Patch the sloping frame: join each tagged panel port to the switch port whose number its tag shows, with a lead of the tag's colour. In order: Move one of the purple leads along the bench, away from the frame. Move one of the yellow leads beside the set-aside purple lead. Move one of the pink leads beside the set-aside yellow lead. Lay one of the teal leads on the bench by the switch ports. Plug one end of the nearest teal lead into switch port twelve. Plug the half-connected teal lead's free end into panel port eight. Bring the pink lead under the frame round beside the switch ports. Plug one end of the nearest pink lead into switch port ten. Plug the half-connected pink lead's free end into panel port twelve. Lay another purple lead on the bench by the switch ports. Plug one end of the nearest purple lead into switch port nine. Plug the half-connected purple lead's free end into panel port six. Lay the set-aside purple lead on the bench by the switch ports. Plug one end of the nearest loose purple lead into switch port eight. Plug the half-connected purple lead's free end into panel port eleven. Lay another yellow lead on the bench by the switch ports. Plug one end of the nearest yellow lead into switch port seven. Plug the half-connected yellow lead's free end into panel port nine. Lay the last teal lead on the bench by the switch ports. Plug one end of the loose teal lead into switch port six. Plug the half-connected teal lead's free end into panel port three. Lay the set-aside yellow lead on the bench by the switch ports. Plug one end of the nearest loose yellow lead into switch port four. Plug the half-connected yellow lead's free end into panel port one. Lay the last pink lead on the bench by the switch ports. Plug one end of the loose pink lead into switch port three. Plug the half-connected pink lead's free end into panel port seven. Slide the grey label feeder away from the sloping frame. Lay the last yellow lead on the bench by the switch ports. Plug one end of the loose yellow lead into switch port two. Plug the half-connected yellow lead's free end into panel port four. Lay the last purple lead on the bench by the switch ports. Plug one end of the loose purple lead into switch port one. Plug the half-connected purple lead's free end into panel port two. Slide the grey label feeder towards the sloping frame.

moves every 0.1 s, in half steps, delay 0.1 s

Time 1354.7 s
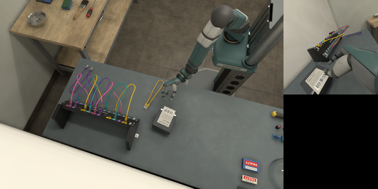C568 R527779354481539410402501521008t516530624i516562624m506544573e583678412

R390548563496522502500
R408556554496518502500
R440568537496512502500i500501500
R470570521498506501500
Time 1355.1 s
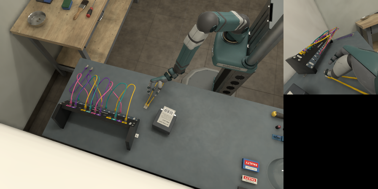C568 R502790367466536413407501537012t515528625i515565626m506543574e570690416

R489556510
R496536506
R499516503
hold
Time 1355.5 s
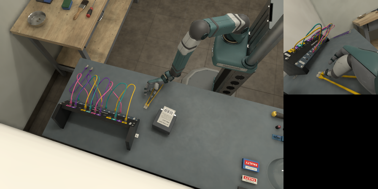C568 R498801369464536414408501539012t515528625i515565625m506544574e564701415

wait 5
R502500499
hold
hold
hold
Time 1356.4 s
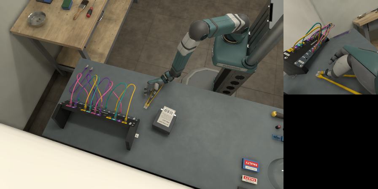C568 R498803369464536414408501539012t515528625i515565625m506544574e564701414

R501510502
R502522504
R502528504
R501528502
R500522500
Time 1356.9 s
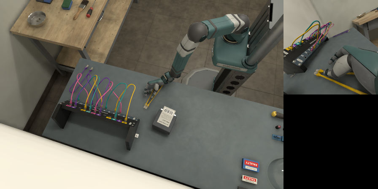C568 R498805369463536414408501540012t515528625i515565625m506544574e563704414

R503518501t500495500i500505500
R503510501t500490500i500511500
R504504500
R506502499t499491500
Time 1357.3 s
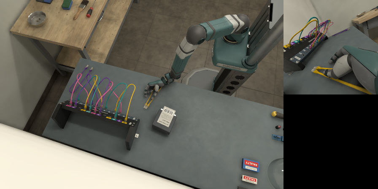C568 R499810369463535414408501540017t516525625i515570625m506544574e562708413

R507500497t499493499
R507500497
R508500498500498500500
Rt499498500
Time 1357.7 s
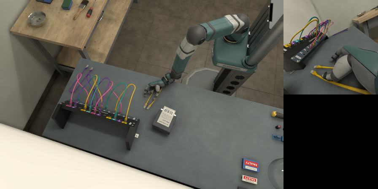C568 R500810369464535414408501539028t516517624i515576625m506544574e562708413

Rt498499500
Rt499505501i500494500
Rt499512501i500489500
Ri500495500
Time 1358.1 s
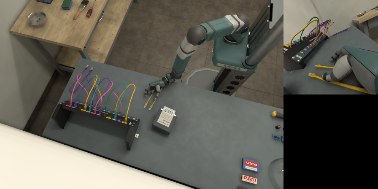C568 R501810369464535414408501539030t516515624i515576625m506544574e562708413

R498500501500500500500t499507500i500494500
Rt499505499
Rt499504499i500494499
R500500500t499501500i500499500
